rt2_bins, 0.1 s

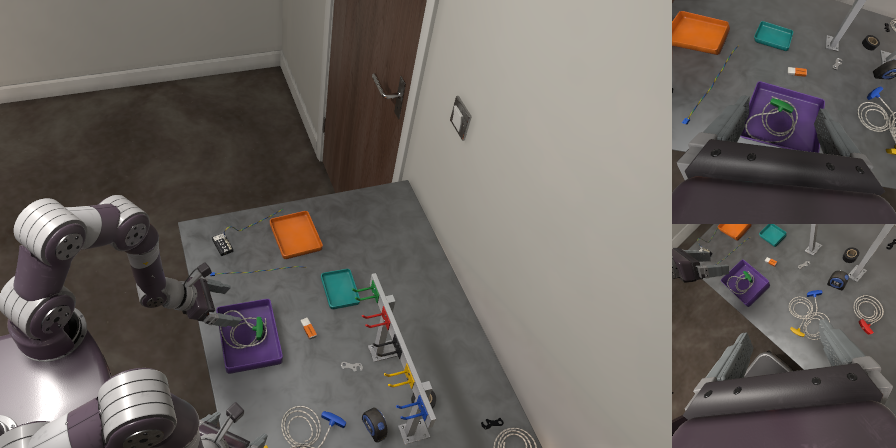R 356 -82 322, 47 48 -74, 72 -70 0, 94. L 434 310 160, 77 -1 -64, -1 -100 0, 92. Camera 269 -614 1616, 27 58 -77, 93 -35 7

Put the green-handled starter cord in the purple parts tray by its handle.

0 128 128 128 128 128 128 0 125 128 134 127 125 127 5
